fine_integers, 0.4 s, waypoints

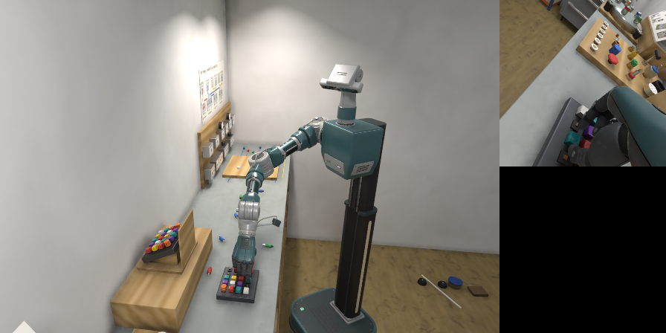R 602 229 58, 0 0 -100, 54 84 0, 12, tips 15 28 124, 15 66 126, 6 43 73, -10 39 64, -22 39 57. Base. Camera 979 1096 866, -37 -84 -39, -91 40 0
60219,22867,5801,8783,30136,-10,1203,1521,2764,12440,1518,6621,12577,594,4312,7326,-977,3934,6377,-2172,3923,5707,0,0,0

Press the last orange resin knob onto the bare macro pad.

58466,15772,9432,11642,29119,-5,1162,1550,2745,12452,1452,6643,12503,594,4316,7384,-977,3980,6573,-2093,3918,5916,-31,-47,2
